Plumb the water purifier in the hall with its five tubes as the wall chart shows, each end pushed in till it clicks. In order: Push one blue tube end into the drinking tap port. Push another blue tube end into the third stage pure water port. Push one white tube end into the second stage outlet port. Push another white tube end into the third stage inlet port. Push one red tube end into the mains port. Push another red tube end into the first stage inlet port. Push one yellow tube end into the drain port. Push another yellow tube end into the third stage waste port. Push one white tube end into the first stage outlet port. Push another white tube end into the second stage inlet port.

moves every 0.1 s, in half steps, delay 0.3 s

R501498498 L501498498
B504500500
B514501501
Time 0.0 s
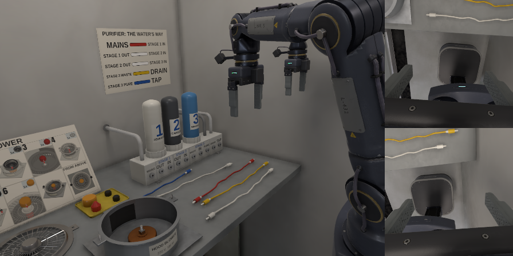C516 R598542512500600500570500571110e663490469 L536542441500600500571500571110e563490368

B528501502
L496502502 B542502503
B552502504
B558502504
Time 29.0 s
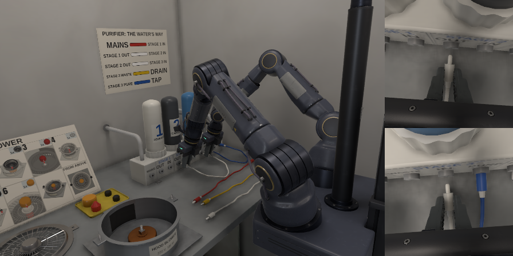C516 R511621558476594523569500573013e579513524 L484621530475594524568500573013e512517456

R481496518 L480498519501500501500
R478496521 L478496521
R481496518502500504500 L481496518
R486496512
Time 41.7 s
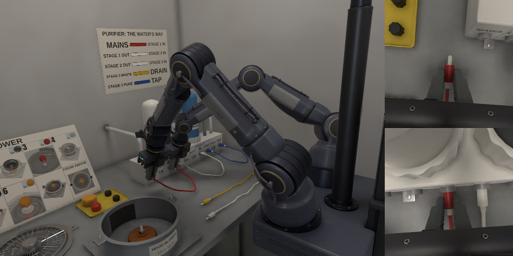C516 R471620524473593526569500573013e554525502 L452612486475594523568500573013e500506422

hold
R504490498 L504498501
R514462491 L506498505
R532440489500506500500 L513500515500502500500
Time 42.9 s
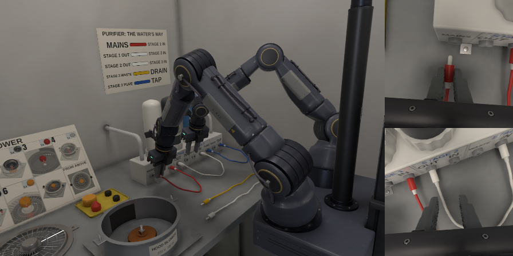C516 R495604528481593532586500551031e569506498 L458618499475594523569500573013e501509433

hold
hold
L493496507
L485496516
L483498519
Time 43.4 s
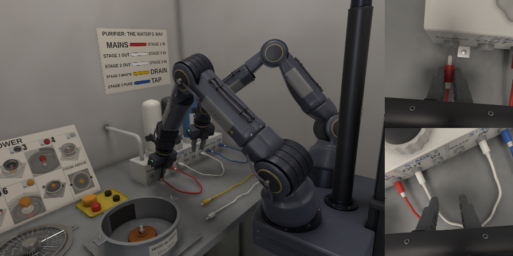C516 R499602530484593533589500545031e572503498 L458621501475594523569500573013e500512437

L481498518
L480496519
L478494521
L483494519
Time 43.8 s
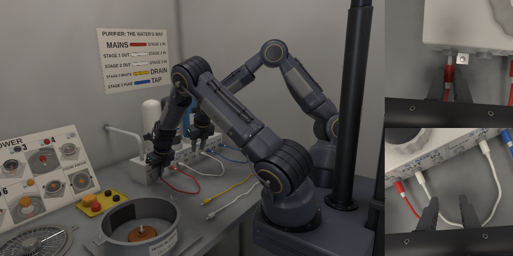C516 R499603530484593533589500545031e572503498 L455621504475594523569500573013e498514438

L489496512
L497496503
L506496497
L508496494
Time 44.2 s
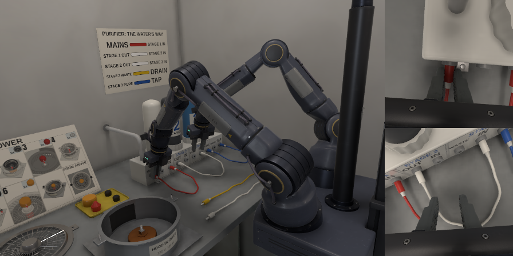C516 R499602530484593533589500545031e572504498 L453621506477595521569500573013e496517439

hold
L507496495
hold
L504498498
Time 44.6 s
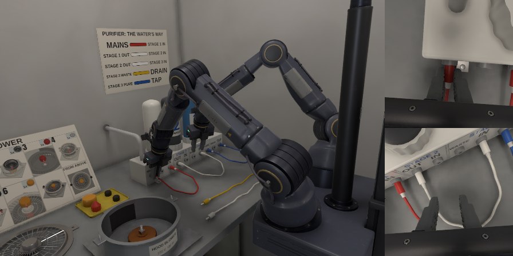C516 R499603530484593533589500545031e572504498 L453621506475594523569500573013e497516439

L504498498500500500500
hold
hold
L503498500
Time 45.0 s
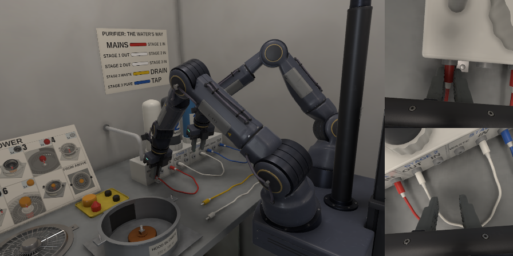C516 R499602530484593533589500545031e573503498 L453621506475594524569500573013e497515439

hold
hold
hold
L501498499500500500518
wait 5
L503498500
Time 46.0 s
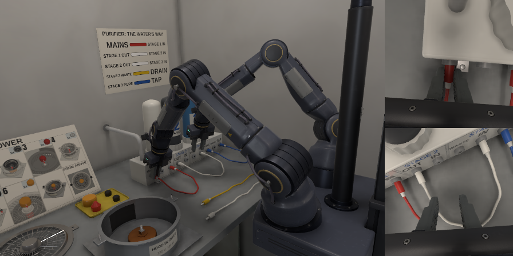C516 R499603530484593533589500545031e572503498 L453621506475594524569500573013e497516439

R513500501500504500500 L508478494
R527502503500512500500 L519448485500498500500
R547504505500518500500 L530442476500488500500
R560506506500524500500 L538462467500474500500
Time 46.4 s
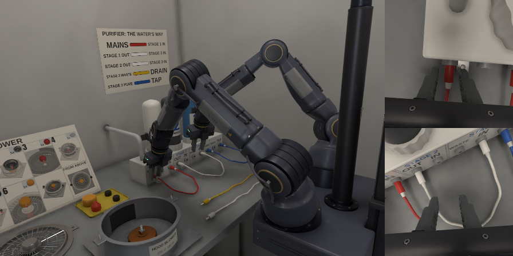C516 R499603530484593533590500545031e573503498 L453621506475594523569500573031e498515438

R566508508500528500500 L544482464500464500500
R567508509500530500500 L542494465500462500500
R568508508500530500500 L541500467499462499500
R568508508500530500500 L542502465499460499500
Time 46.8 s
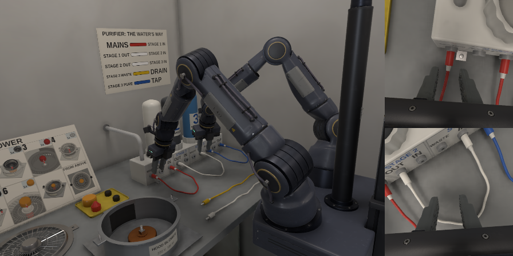C516 R509604531489593535595500531031e576500495 L460611500472594520559500581031e507505435

R567508507500528500500 L544502464500460500500
R567508509499528499500 L542502465499462501500
R568508508499530499500 L542502465499462501500
R567508507500530500500 L544502467500462500500
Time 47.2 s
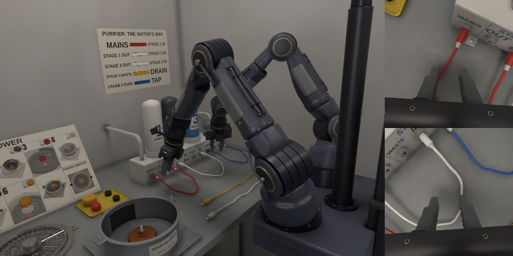C516 R524606533496593536600500509031e580497493 L468612493468594511533500595031e517501438

R565508505500528500500 L542500465500462500500
R567508507500528500500 L544500464499462499500
R568508508500530500500 L545502465499460499500
R567508507500530500500 L542502465500460500500
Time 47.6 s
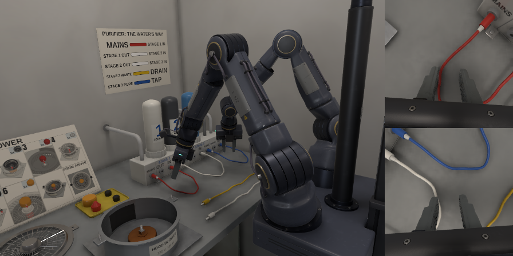C516 R536608535504593536599500489031e583495492 L476612486466594503508500600031e524498440

R568508505500528500500 L544502464500462500500
R565508505499528501500 L545502465500462500500e526494502
R567508507499530501500 L545502465500462500500
R567508507499530499500 L545502465500462500500
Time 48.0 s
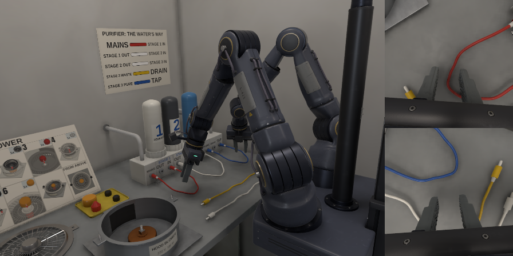C516 R552610537512593533594500465031e587493491 L486613478467594492475500597031e534496442

R564508504500528500500 L544502467500462500500
R564508504500528500500 L545502465500460500500
R555506504500524500500 L540500468499466499500
R543504504500518500500 L531500474499474499500
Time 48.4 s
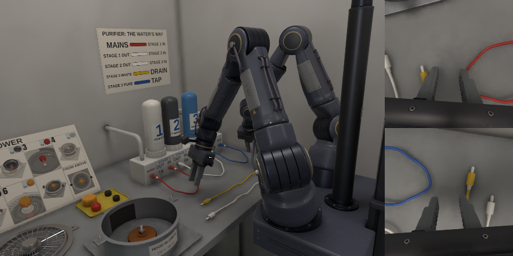C516 R565612539517594530586500448031e589493493 L495613472470594484452500588031e539495442

R526502502500510500500 L520500483500482500500
R511500499
hold
hold
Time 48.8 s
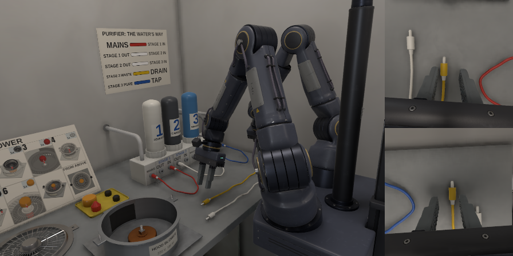C516 R577614540522594526574501433031e592492494 L504614465476594476430500572031e544495442

L501500499
hold
hold
R500500497 L500500497
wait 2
